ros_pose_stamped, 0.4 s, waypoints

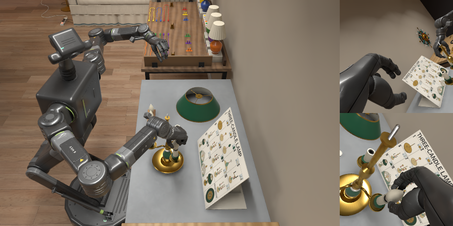R 505 -91 239, 0 -1 -100, 68 74 -1, 24, tips 15 28 124, 23 68 125, 6 67 125, -10 40 60, -21 40 54. L 364 373 395, 48 -52 -70, -48 51 -71, 40, tips 15 -19 125, 23 -74 126, 6 -74 125, -10 -40 66, -21 -39 60. Base. Camera 612 -891 1197, -12 72 -69, 99 16 0
right_pose: {position: {x: 0.5051, y: -0.0913, z: 0.2393}, orientation: {x: -0.362, y: -0.932, z: 0.004, w: 0.000}}
right_gripper: {position: 0.0239}
right_thumb: {thumb_x: 0.0149, thumb_y: 0.0282, thumb_z: 0.1236}
right_index: {index_x: 0.0235, index_y: 0.0675, index_z: 0.1247}
right_middle: {middle_x: 0.0062, middle_y: 0.0665, middle_z: 0.1245}
right_ring: {ring_x: -0.0095, ring_y: 0.0401, ring_z: 0.0597}
right_little: {little_x: -0.0210, little_y: 0.0398, little_z: 0.0544}
left_pose: {position: {x: 0.3636, y: 0.3733, z: 0.3952}, orientation: {x: -0.338, y: 0.859, z: -0.358, w: 0.141}}
left_gripper: {position: 0.0397}
left_thumb: {thumb_x: 0.0149, thumb_y: -0.0194, thumb_z: 0.1247}
left_index: {index_x: 0.0233, index_y: -0.0742, index_z: 0.1259}
left_middle: {middle_x: 0.0063, middle_y: -0.0740, middle_z: 0.1255}
left_ring: {ring_x: -0.0097, ring_y: -0.0402, ring_z: 0.0662}
left_little: {little_x: -0.0210, little_y: -0.0393, little_z: 0.0597}
base: {forward: 0.0000, left: 0.0000, turn_left: 0.000}

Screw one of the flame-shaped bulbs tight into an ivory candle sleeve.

right_pose: {position: {x: 0.5050, y: -0.0906, z: 0.2399}, orientation: {x: -0.692, y: -0.721, z: 0.002, w: -0.002}}
right_gripper: {position: 0.0090}
right_thumb: {thumb_x: 0.0169, thumb_y: 0.0405, thumb_z: 0.1201}
right_index: {index_x: 0.0225, index_y: 0.0608, index_z: 0.1230}
right_middle: {middle_x: 0.0061, middle_y: 0.0599, middle_z: 0.1221}
right_ring: {ring_x: -0.0095, ring_y: 0.0411, ring_z: 0.0567}
right_little: {little_x: -0.0210, little_y: 0.0408, little_z: 0.0523}
left_pose: {position: {x: 0.3633, y: 0.3734, z: 0.3952}, orientation: {x: -0.341, y: 0.859, z: -0.355, w: 0.141}}
left_thumb: {thumb_x: 0.0151, thumb_y: -0.0197, thumb_z: 0.1247}
left_index: {index_x: 0.0233, index_y: -0.0737, index_z: 0.1259}
left_middle: {middle_x: 0.0063, middle_y: -0.0741, middle_z: 0.1254}
left_ring: {ring_x: -0.0098, ring_y: -0.0408, ring_z: 0.0655}
left_little: {little_x: -0.0214, little_y: -0.0395, little_z: 0.0582}
base: {forward: -0.0005, left: 0.0002, turn_left: -0.001}
